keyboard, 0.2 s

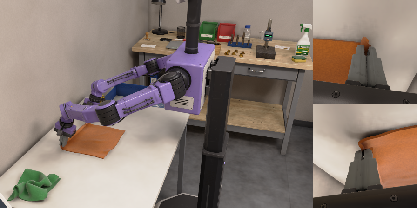R -385 975 1669, -37 88 -32, 89 23 -39, 2. L -461 975 1433, -24 97 8, -92 -26 29, 5. Base. Camera 1159, 1 46 89, 100 -2 0

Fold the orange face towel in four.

R> d1 r16 s1 x2 L> d3 r15 w2 l1 z2
